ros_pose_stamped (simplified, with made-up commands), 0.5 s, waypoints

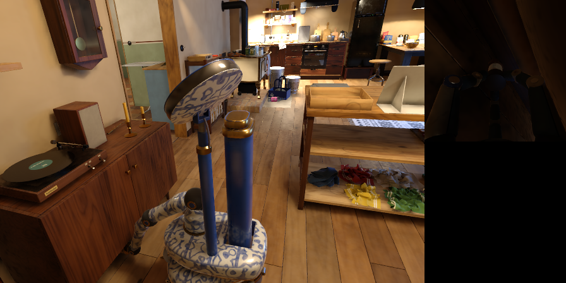R 756 -9 58, 98 -3 -19, 7 -88 48, 33, tips 0 -24 146, 20 13 145, -23 12 146. Base. Camera -333 922 1332, 27 -87 -42, -96 -27 -6
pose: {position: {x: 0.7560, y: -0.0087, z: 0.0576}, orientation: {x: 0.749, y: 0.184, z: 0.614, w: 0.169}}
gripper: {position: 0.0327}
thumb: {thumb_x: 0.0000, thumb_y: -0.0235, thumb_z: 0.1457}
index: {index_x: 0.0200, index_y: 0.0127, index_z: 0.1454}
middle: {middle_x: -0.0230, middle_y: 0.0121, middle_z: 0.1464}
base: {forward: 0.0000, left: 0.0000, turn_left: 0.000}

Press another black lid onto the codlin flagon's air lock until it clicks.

pose: {position: {x: 0.7002, y: -0.0073, z: 0.0697}, orientation: {x: 0.706, y: 0.175, z: 0.661, w: 0.182}}
gripper: {position: 0.0178}
thumb: {thumb_x: -0.0010, thumb_y: -0.0087, thumb_z: 0.1389}
index: {index_x: 0.0019, index_y: 0.0024, index_z: 0.1355}
middle: {middle_x: -0.0021, middle_y: 0.0011, middle_z: 0.1356}
base: {forward: 0.0002, left: 0.0000, turn_left: 0.000}
